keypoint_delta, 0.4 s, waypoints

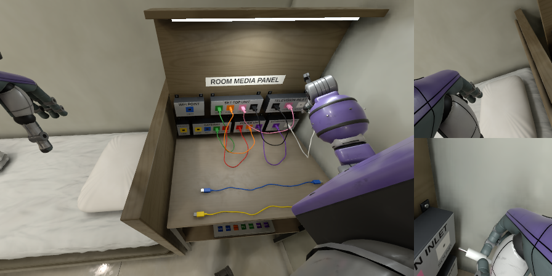R 466 378 531, -3 89 45, 100 0 5, 0, tips 18 36 106, 19 55 108, 7 46 62, -10 44 56. L -321 189 216, 0 100 0, 45 0 -89, 96, tips 15 12 123, 21 -106 124, 4 -106 125, -13 -107 122. Base. Head -27 46. Camera 1376, 0 72 70, 100 0 0

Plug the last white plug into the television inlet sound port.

R504510519503500499503500498t501518488i504481486m500500500r500500500 L500500500 B500500500
